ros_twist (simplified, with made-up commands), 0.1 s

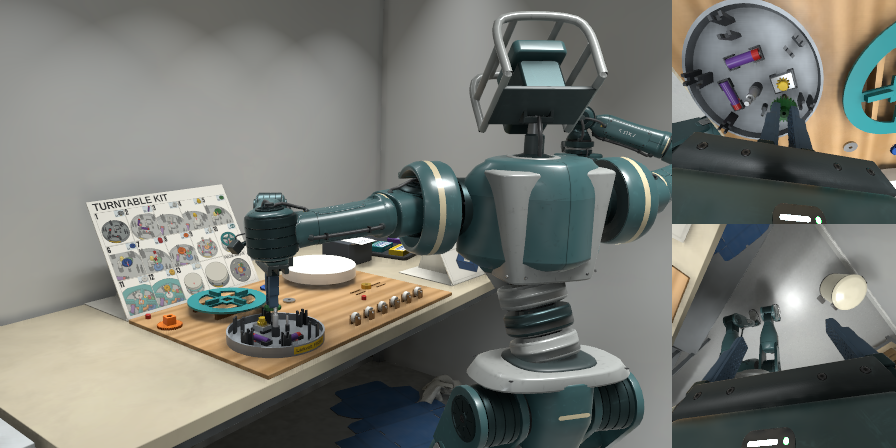R 307 -293 263, -1 0 -100, 0 -100 0, 110. L 254 480 80, 0 -1 -100, 99 10 0, 13. Base. Camera -1096 687 531, 95 -25 -20, -25 -97 1

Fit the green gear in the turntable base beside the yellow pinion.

right_twist: {linear: {x: 0.000, y: 0.000, z: 0.000}, angular: {x: 0.00, y: 0.00, z: 0.00}}
right_gripper: {position: 0.110}
left_twist: {linear: {x: 0.005, y: 0.002, z: -0.035}, angular: {x: 0.00, y: 0.00, z: 0.00}}
left_gripper: {position: 0.000}
cmd_vel: {linear: {x: 0.000, y: 0.000}, angular: {z: 0.00}}
